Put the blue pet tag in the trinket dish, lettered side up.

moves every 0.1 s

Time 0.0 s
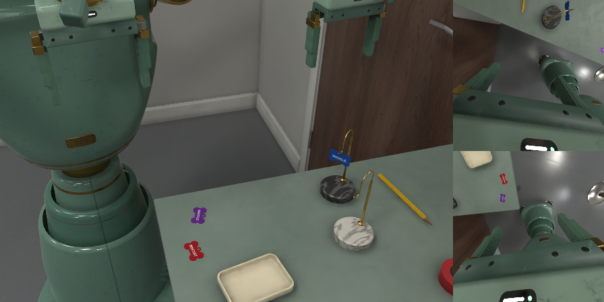C537 R456577386500600500407500462110e386530371 L550592438500600500407500463110e538533509

L500499500500500500495
L499500498499499500500
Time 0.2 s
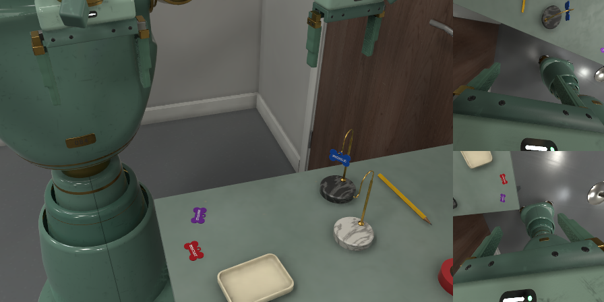C537 R456577386500600500407500462110e386530371 L550592437500600500407500463105e538533509

L497502495497497499487
R499499501 L495504490495495498500
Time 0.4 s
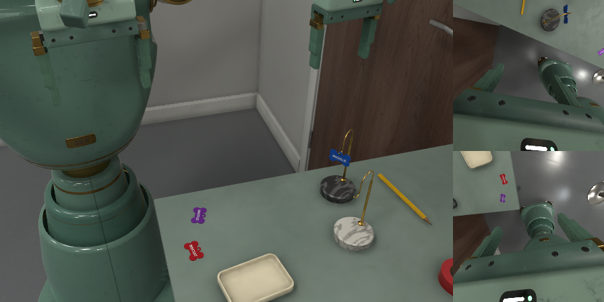C537 R456577385500600500407500462110e386530371 L550593436501600497408499460093e538534509

L493505485492492497486
L492506481490489497500
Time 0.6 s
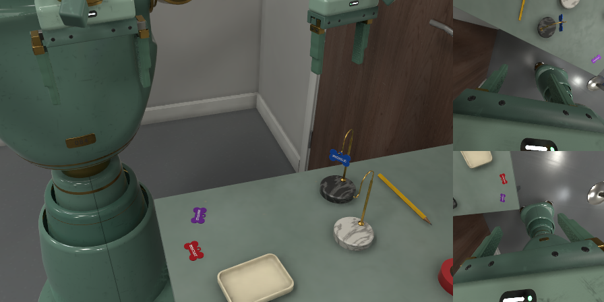C537 R456577386500600500407500462110e386530371 L548594432503600491411499454079e539535509

L491507479489488496486
L491508478489488496500
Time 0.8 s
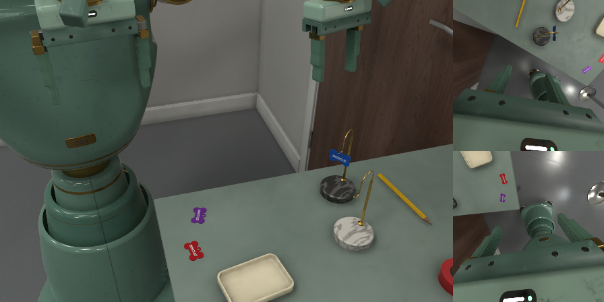C537 R456577386500600500407500462110e386530371 L546596428507598484416498446065e539536509

L491508478488488496486
L491508478488488496500
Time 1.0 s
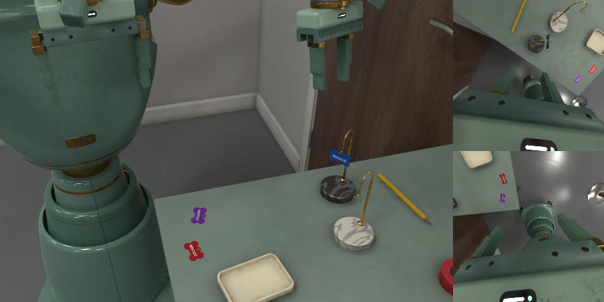C537 R456577386500600500407500462110e386530371 L544598423512596477421495439051e540537508

L491507478488488496486e506508494
L492508477488488496500
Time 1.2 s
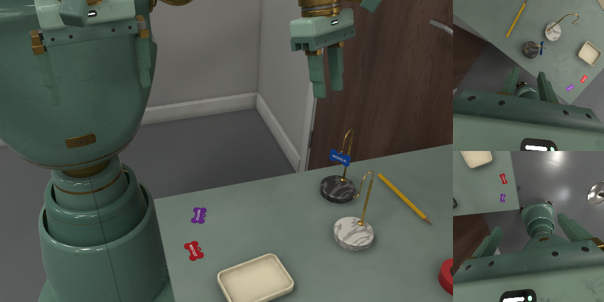C537 R456577386500600500407500462110e386530371 L542599418517594470426492433037e541538507

L493510477487488496490
L496514477487489497500
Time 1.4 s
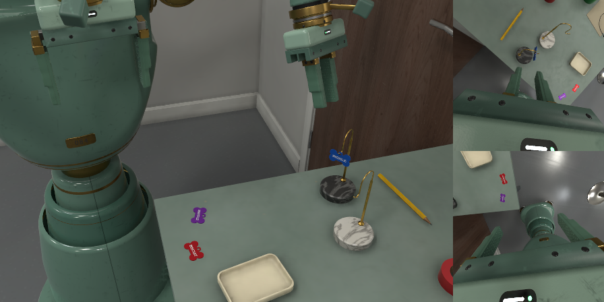C537 R456577386500600500407500462110e386530371 L541602413522590463432487427027e543539504

L500518478488490497497
L503519482491492498500
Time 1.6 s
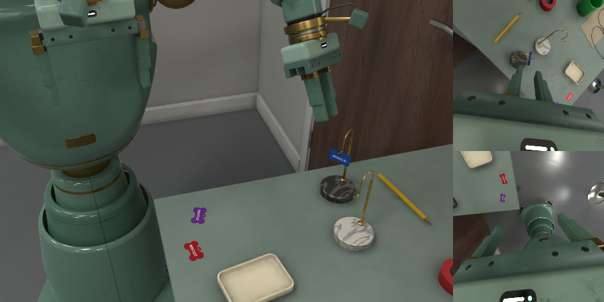C537 R456577386500600500407500462110e386530371 L541606409527587458437483424024e544541501

L504516488494495499500
L503510494496497500500
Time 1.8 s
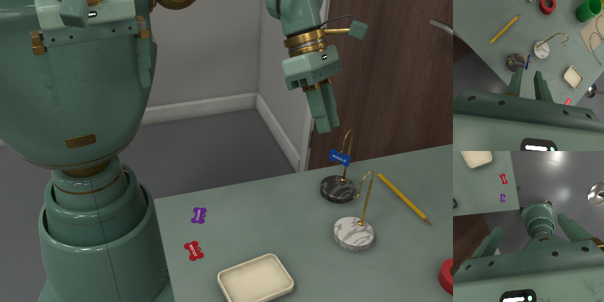C537 R456577386500600500407500462110e386530371 L542609406528585456440480423024e546543498

L502504498
hold
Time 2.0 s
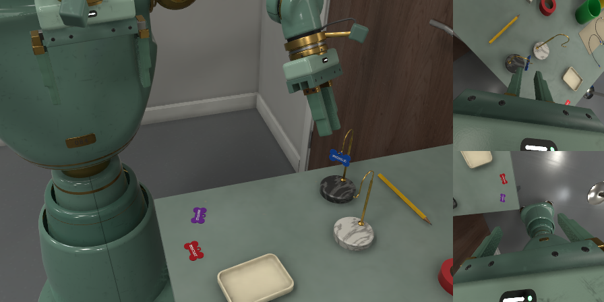C537 R456577386500600500407500462110e386530371 L543610406528585455440479422024e546544498

hold
L499501500
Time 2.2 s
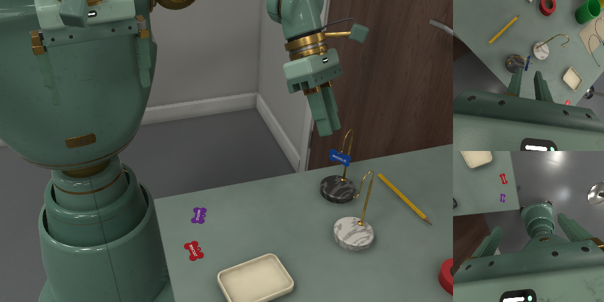C537 R456577386500600500407500462110e386530371 L543610406528585455440479422024e546544498

L499508498500500499500
L499515496500500499497
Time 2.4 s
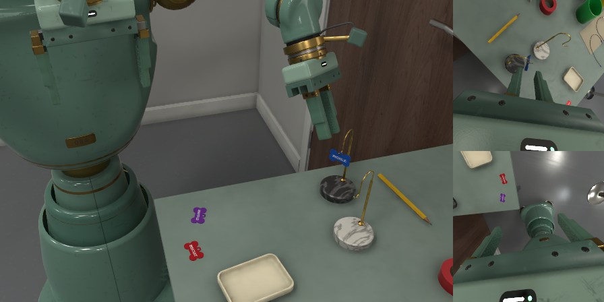C537 R456577386500600500407500462110e386530371 L542612405529585455440480422023e546544497

L501518493
L502517492
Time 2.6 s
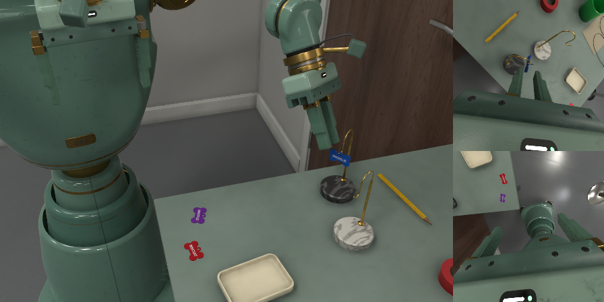C537 R456577386500600500407500462110e386530371 L543616404529585456440480422021e547544494

L503513494
L503508496
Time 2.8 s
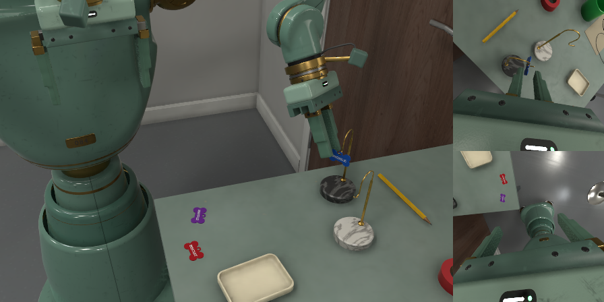C537 R456577386500600500407500462110e386530371 L544619402529585455440480422021e548544491

L501504498
hold
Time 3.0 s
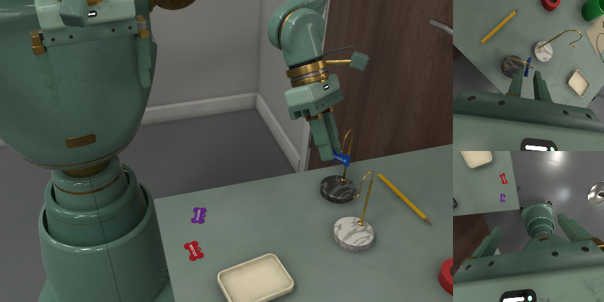C537 R456577386500600500407500462110e386530371 L544620402529585455440480422021e548544490

hold
L500499500500501500479
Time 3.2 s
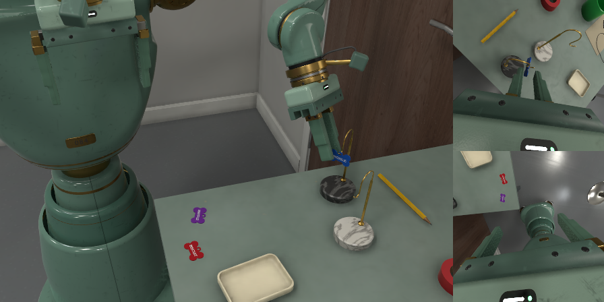C537 R456577386500600500407500462110e386530371 L544620402529585455440480423019e548544490

hold
hold
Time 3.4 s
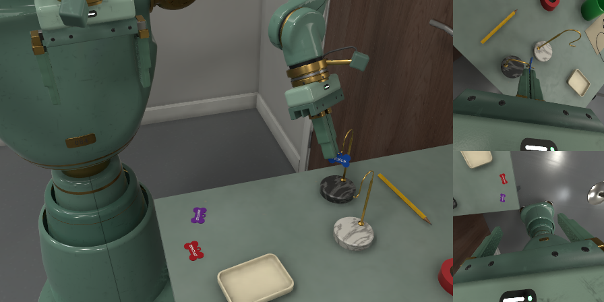C537 R456577386500600500407500462110e386530371 L544620402529585455440480423001e548544490

hold
hold
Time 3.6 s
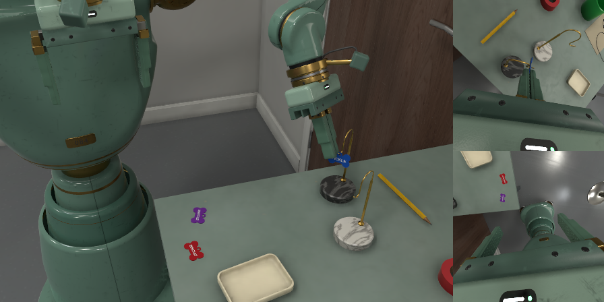C537 R456577386500600500407500462110e386530371 L544620402529585455440480423001e548545490

hold
L499499500494499504500
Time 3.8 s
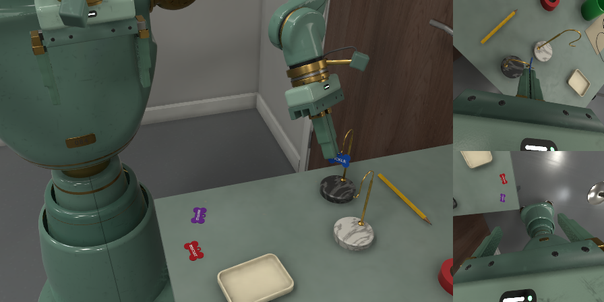C537 R456577386500600500407500462110e386530371 L544619402528584454440479423001e548545490

L499499499488499509500e504553537
L498499498486500510500
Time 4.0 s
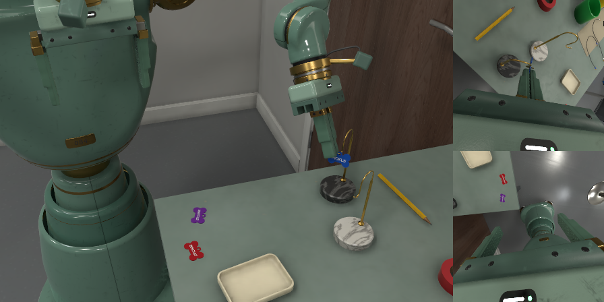C537 R456577385500600500407500462110e386530371 L544619402524582448442469425001e549555498

L496499497487501509500e491595530
L495498495488501509500e485581519
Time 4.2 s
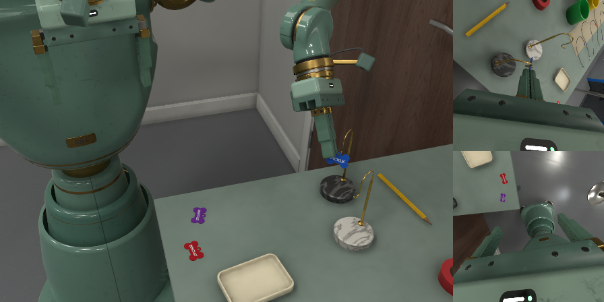C537 R456577386500600500407500462110e386530371 L543619401516577438445455430001e547575504

L497498497489500509500e483556514
L497496497490500507500
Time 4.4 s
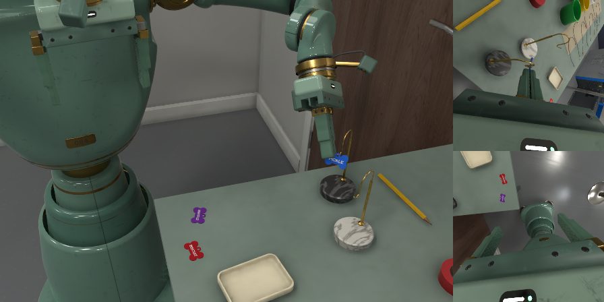C537 R456577386500600500407500462110e386530371 L542618400511573432448446434001e544588507

L497493497492500505500
L497494497495500504500
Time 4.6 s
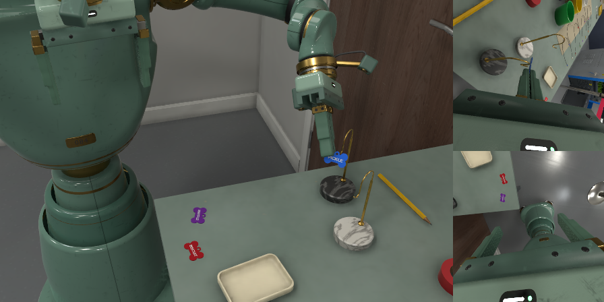C537 R456577386500600500407500462110e386530371 L541617399508570429450441437001e542592509

hold
hold
L500499501
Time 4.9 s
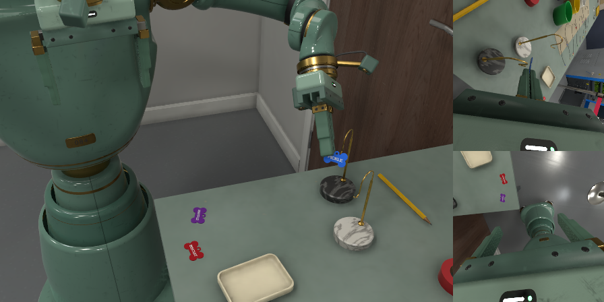C537 R456577386500600500407500462110e386530371 L541616399508569428451440437001e541593509

hold
hold
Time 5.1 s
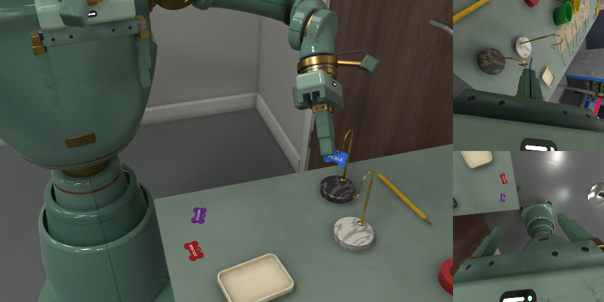C537 R456577386500600500407500462110e386530371 L541616399508569428451440437001e541593509

hold
L495498496500501503500
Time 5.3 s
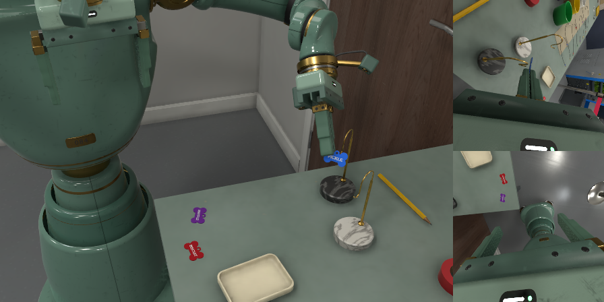C537 R456577386500600500407500462110e386530371 L541616399507569428451440437001e541593509

L490497490501503506500
L484499482501506508500
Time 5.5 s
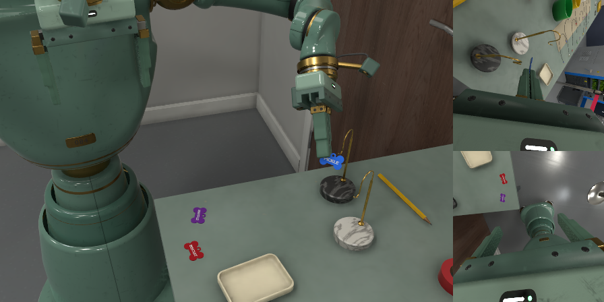C537 R456577386500600500407500462110e386530371 L539616397503570429452438438001e543589507

L480501476501507510500e512490476
L477505471501506510500e504519465
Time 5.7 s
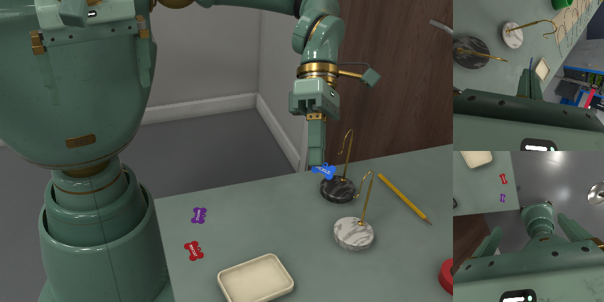C537 R456577386500600500407500462110e386530371 L534617390493571430454435439001e546586502

L472508464501506510500e497539455
L469510461501506509500e493540450
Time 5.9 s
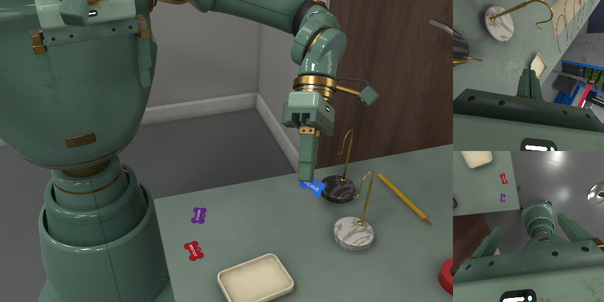C537 R456577386500600500407500462110e386530371 L528619382484571431456432441001e545594493

L468510460501506509500
L468511461501506509500
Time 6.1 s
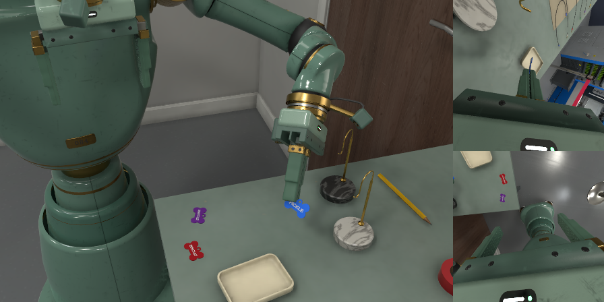C537 R456577386500600500407500462110e386530371 L521621374477570433458430442001e543602482

L469513462501506509500
L471515464501506509500
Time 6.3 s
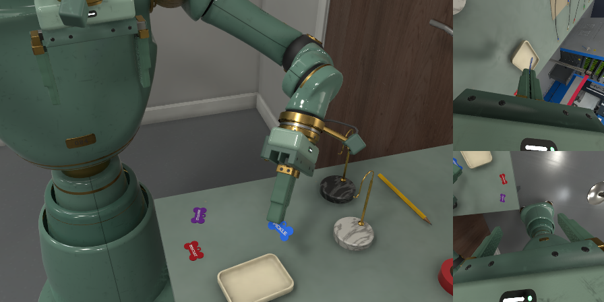C537 R456577386500600500407500462110e386530371 L514624366469569435460428443001e540607473

L473517467501505508500
L479515475501504506500
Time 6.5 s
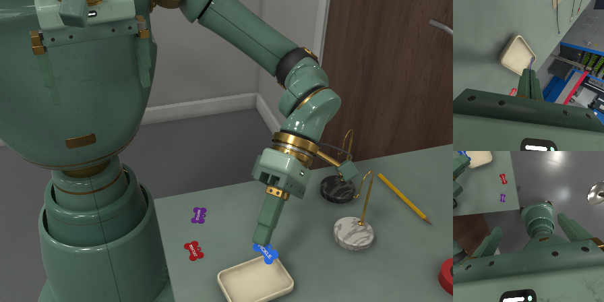C537 R456577386500600500407500462110e386530371 L509628359463568437462427443001e537610464

L486511483500503504500
L493505492
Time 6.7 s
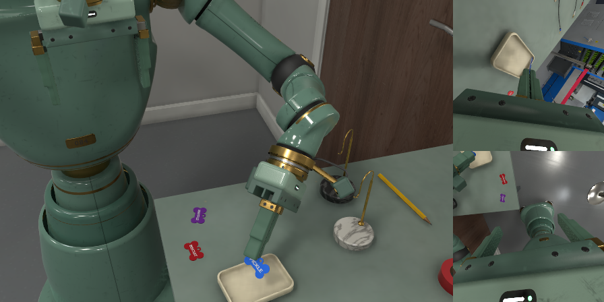C537 R456577386500600500407500462110e386530371 L506630356460567438462426444001e534612460

L497502498500500501500
L499500500
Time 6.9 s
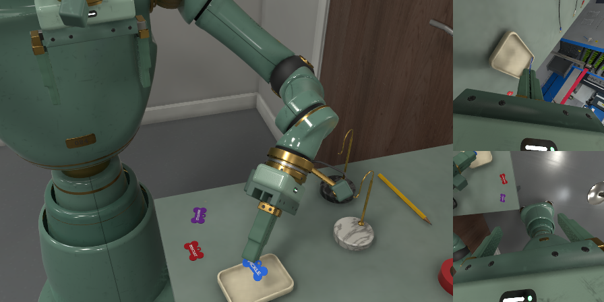C537 R456577386500600500407500462110e386530371 L506630356460567438463426444001e534612460

hold
hold
L500503499
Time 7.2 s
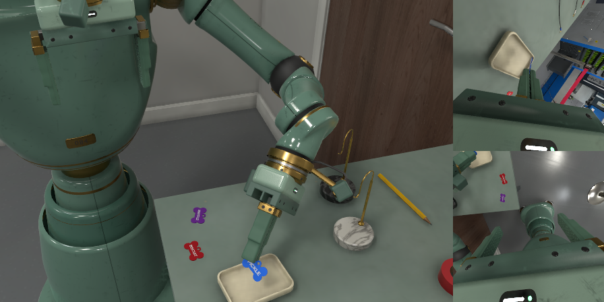C537 R456577386500600500407500462110e386530371 L506630356460567438463426444001e534612460

L499507498
L498510497
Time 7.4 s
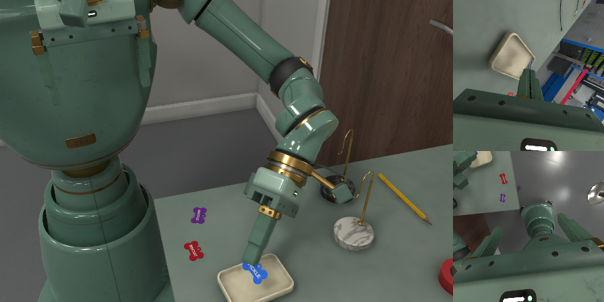C537 R456577386500600500407500462110e386530371 L506632355460567438463426444001e533613459

L497512497
L498510497
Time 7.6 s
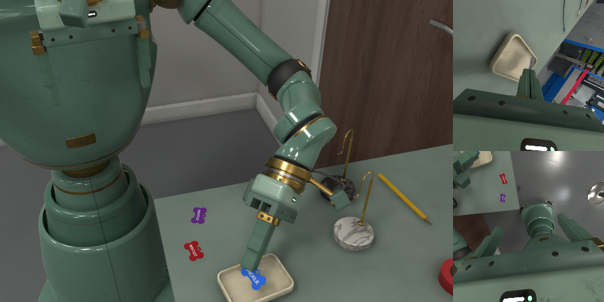C537 R456577386500600500407500462110e386530371 L505634354460567438463426444001e532614459

L499507499
L500504501
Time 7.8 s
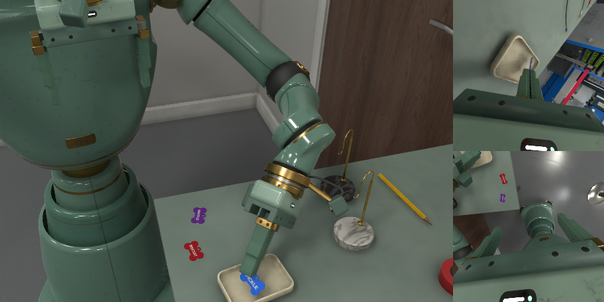C537 R456577386500600500407500462110e386530371 L505636354460567438463426444001e531615459

L500501501
hold
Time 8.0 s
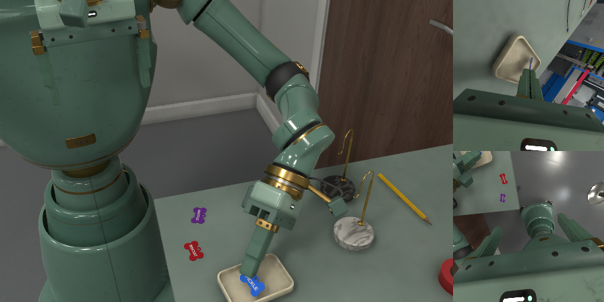C537 R456577386500600500407500462110e386530371 L505636354460567438463426444001e531615459

hold
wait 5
L500499501500500500511
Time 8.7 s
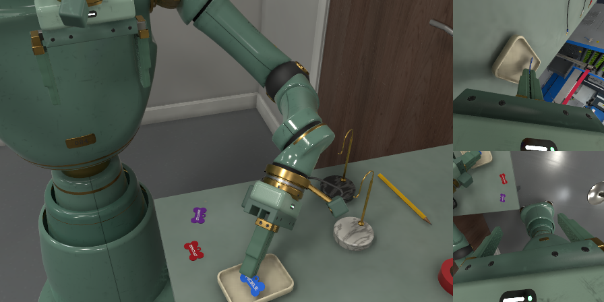C537 R456577386500600500407500462110e386530371 L505636354460567438463426444001e531615459

hold
hold
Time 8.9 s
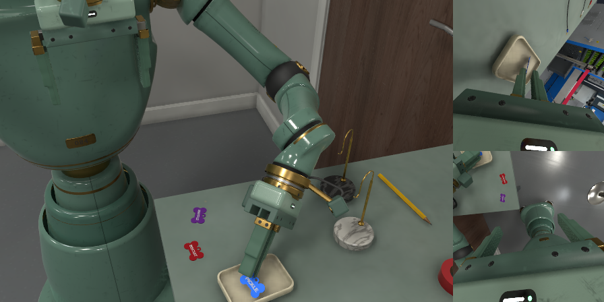C537 R456577386500600500407500462110e386530371 L505636354460567438463426444012e531615459

hold
hold
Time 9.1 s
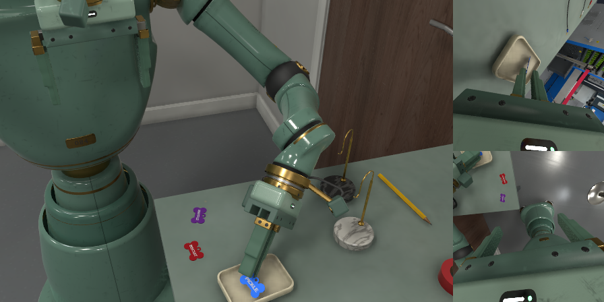C537 R456577386500600500407500462110e386530371 L505636354460567438463426444012e531615459

L501499503
L502499505
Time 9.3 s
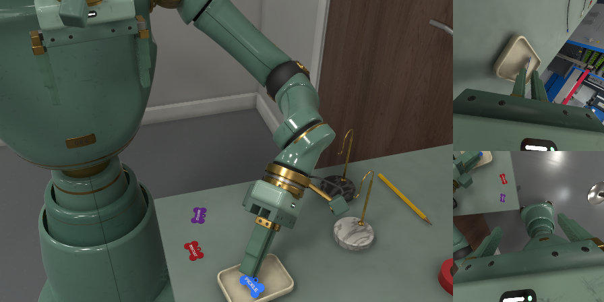C537 R456577386500600500407500462110e386530371 L506636354460567438463426444012e532615459

L503498506
L503496506500500500503e500501506
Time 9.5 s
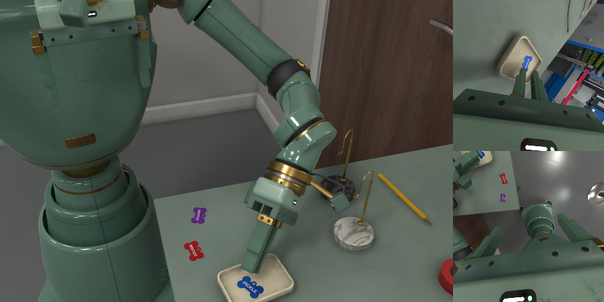C537 R456577386500600500407500462110e386530371 L507636356460567438463426444012e532615461

L504493507
L505488509500500500506
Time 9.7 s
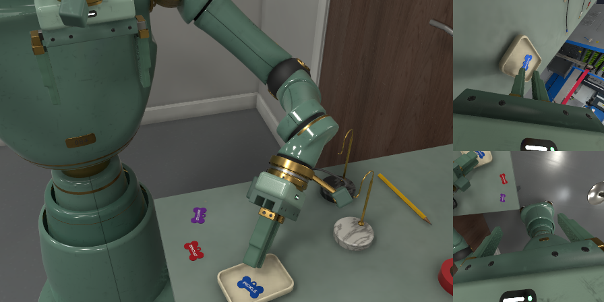C537 R456577386500600500407500462110e386530371 L508634358460567438463426444019e532614462

L506481511
L507474512500500501512
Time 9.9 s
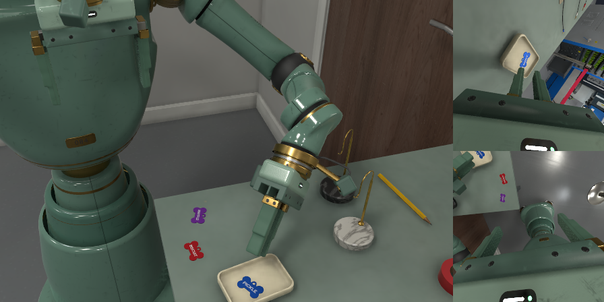C537 R456577386500600500407500462110e386530371 L509629360460567438463426444030e534613464

L509466515
L510461516500500500518
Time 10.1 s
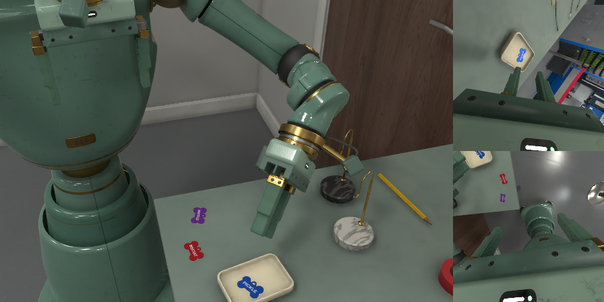C537 R456577386500600500407500462110e386530371 L511622363460567437464426444045e537609466

L510459516
L508460515500500500515
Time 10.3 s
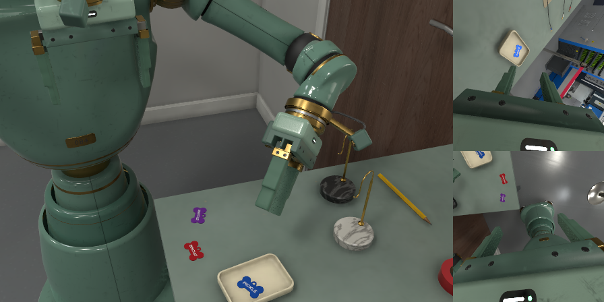C537 R456577386500600500407500462110e386530371 L513613367460567437464426444062e541604468

L507464514
L506470511500501500506
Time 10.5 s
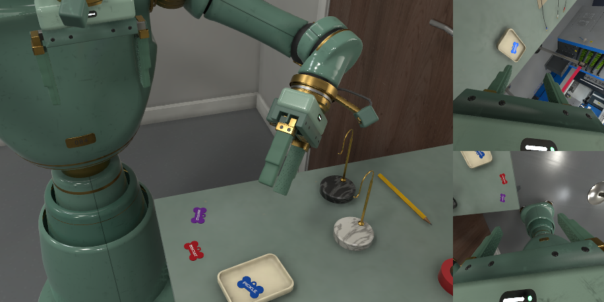C537 R456577386500600500407500462110e386530371 L515606369460567437464426444070e544599470

L505478508
L503486505
